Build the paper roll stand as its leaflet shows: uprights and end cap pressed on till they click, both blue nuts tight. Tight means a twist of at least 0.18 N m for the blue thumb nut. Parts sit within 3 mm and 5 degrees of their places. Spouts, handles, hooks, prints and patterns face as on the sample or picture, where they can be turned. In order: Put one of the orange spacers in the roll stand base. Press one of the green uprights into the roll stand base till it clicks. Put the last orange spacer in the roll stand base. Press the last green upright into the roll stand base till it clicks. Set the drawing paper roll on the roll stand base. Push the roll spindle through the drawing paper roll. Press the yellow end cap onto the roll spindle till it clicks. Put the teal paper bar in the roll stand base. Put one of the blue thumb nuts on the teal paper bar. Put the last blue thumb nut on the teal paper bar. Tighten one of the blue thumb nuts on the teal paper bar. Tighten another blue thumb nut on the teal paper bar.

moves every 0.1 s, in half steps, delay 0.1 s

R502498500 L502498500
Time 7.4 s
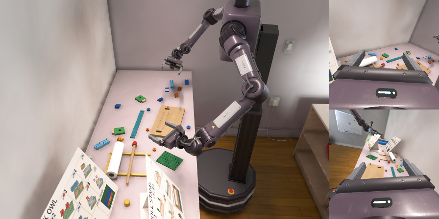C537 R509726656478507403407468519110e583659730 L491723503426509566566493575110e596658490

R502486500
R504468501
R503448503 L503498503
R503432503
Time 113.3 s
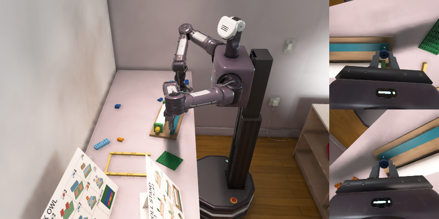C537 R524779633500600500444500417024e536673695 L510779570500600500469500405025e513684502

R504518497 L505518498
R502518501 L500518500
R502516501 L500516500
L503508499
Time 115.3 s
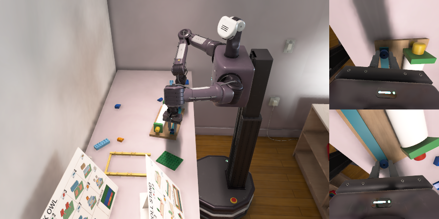C537 R525785632499600500429500571024e536683697 L511785570500600500410500544025e512676507

R503502499498610499500 L503500499500604500500e500474515
R503502499497610501500 L503500499500604500500
R503502499497610501500 L503500499502606501500e501494503
R503502499497610501500e506510507 L503500499502606501500
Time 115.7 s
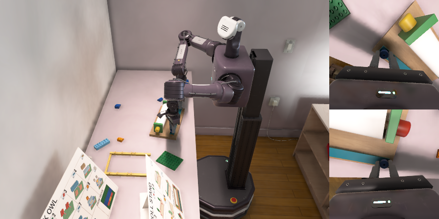C537 R525785632499600501504499600024e537686698 L511785570500600500469500595025e512670511

R503502499497610501500 L503500499500604500500e499506497
R503502499497610501500 L503500499500604500500
R503502499497610501500 L503500499502604501500e501502498
R503502499497610501500 L503500499500604500500e499504497
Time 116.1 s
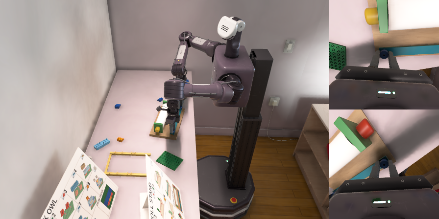C537 R525785632500600501576500565024e538688698 L511785570500600500546500589025e512670511

R503502499497608501500 L503500499500606500500
R503502499499610502500 L503500499500606500500e499504497
R503502499499610502500 L503500499500604500500
R501502498499610502500e502496501 L503500499500604500500e500508496
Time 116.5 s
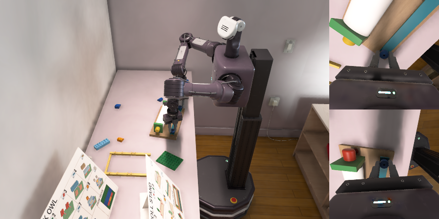C537 R525785632500600500598500479024e539691699 L511785570500600500598500520025e512670511

R501502498499610502500e495486497 L503500499500604500500
R501502498499610502500 L503500499500604500500e499506497
R501502498499610502500 L503500499500606500500
R501502498499610502500 L503500499500606500500
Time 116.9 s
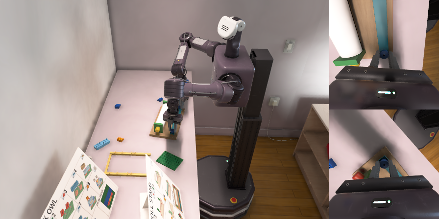C537 R525785632500600500560500420024e539690699 L511785570500600500588500453025e512670511

R501502498499602502500e503508504 L503500499500604500500
R501502498499564502500 L501500498500604500500
L501500498500598500500e502472523
L501500498500560500500
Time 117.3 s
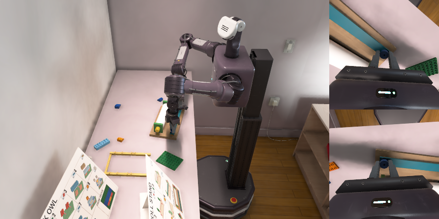C537 R525785632500600500497500400024e539692700 L511785570500600500528500404025e513666514

R501502498499502502500 L501500498500522500500
hold
hold
R501502498499498502511 L501500498500496500511
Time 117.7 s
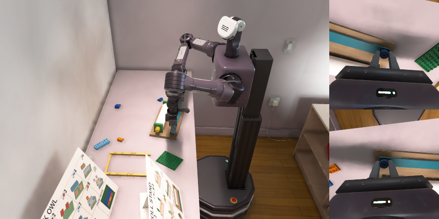C537 R525785632500600500494500400024e539692700 L511785570500600500501500400025e513663516

R501502498499488502500 L501500498500488500500
R501502498499452502500 L501500498500452500500
R501502498499416502500 L501500498500412500500
R501502498501398503500 L501500498500394500500
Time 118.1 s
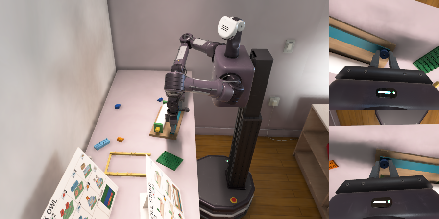C537 R525785632500600500510500401024e539691700 L511785570500600500517500401025e513665515

R501500498501394503500e495488497 L502500501500392500500e497524483
R503498499500396500500 L503500499500392500500
R503498499500396500500 L503498499500392500500
R503498499500396500500e495488496 L503498499500392500500
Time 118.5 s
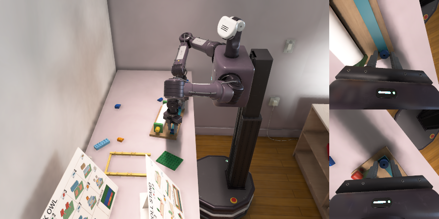C537 R525785632500600500577500437035e538690699 L511785570500600500583500444036e512670511

R501498498502396501500 L503500499500392500500
R500498500502396501500 L501500498500392500500e500524491
R503498499500396500500 L500498500499394502500
R503500499500394500500 L502500501499392502500
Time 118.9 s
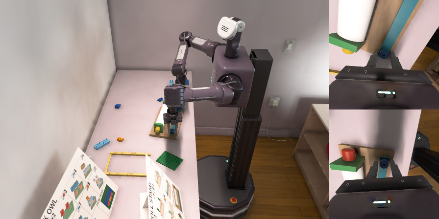C537 R525785632500600500598500520035e538687698 L511785570500600500595500532036e512678507

R503500499502394501500e494488493 L503500499500392500500
R501498498501396503500 L501498498502392501500
R501498498499396502500e497482496 L501500498502392501500
R503500499500396500500 L504502497500392500500
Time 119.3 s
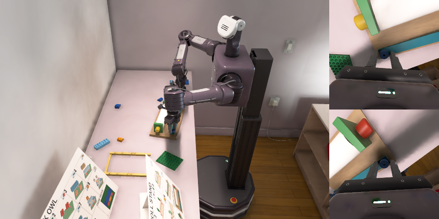C537 R525785632499600500562500578035e537685698 L511785570500600500550500587036e513682504

R502498501502396501500 L503498499500392500500e501518498
R502498501502396501500 L502498501500392500500
R503498499500396500500 L502500501500392500500
R501500498500396500500e494486493 L503500499500392500500
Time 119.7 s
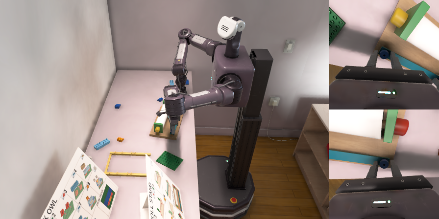C537 R525785632499600500488500599035e536682697 L511785570500600500471500596036e513686502

R501500498502396501500 L501498498500392500500e499500502
R501498498502396501500 L501498498500392500500e498494504
R503498499500396500500e500498500 L502498501500392500500
R502498501500396500500e503508504 L503500499500392500500e497498501
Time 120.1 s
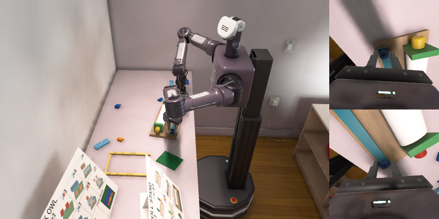C537 R525785632499600500416499554035e535679695 L511785570500600500406500535036e514689502

R502500501500396500500 L503500499500392500500e498494504
R501500498500396500500 L502498501500392500500
R501498498502394501500e501506503 L503500499502392501500e503500499
R503498499502394501500 L501500498502392501500e499492502
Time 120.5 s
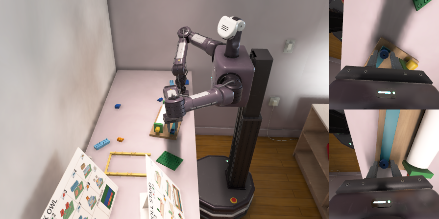C537 R525785632500600500401500488035e535678695 L511785570500600500407500464036e513689502

R503500499500396500479 L502498501500392500479
R502500501500396500500 L503498499501392498500
R500498500502402501500 L501498498501400498500
R503498499502440501500 L501500498500438500500
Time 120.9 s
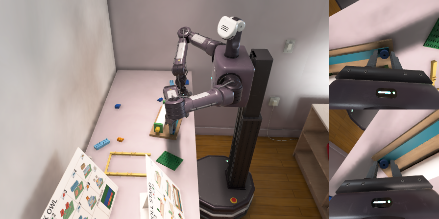C537 R525785632500600500440499420035e535678695 L511785570500600500462500407036e514691501

R503498499500480500500 L501500498499478502500
hold
hold
hold
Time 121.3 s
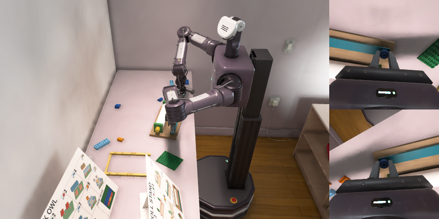C537 R525785632500600500463500407024e534677695 L511785570500600500489500401024e514693501

L503498499500500500500
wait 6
R503498499500544500500 L503498499500546500500e496482503
R503498499500588500500 L503498499500592500500
R503498499500602500500 L503498499500606500500
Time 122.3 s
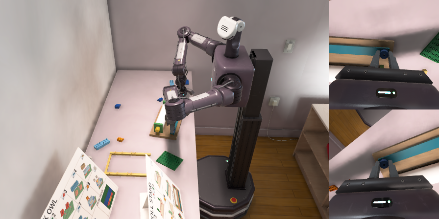C537 R525785632500600500435500424024e535679695 L511785570500600500457500410024e514690501

R501498498498604499500e503510504 L503498499500608500500
R501498498497604501500 L503498499500608500500
R501498498499604502500 L503498499500608500500e496478509
R501498498498606499500 L503498499500608500500
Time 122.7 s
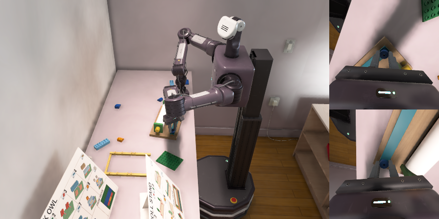C537 R525785632500600500402500482024e535681696 L511785570500600500408500460024e513687502

R501498498497606501500 L503498499500608500500e497474512
R501498498499604502500e505514504 L503498499500610500500
R501498498497604501500 L503498499500610500500
R501498498497606501500 L503498499502608501500
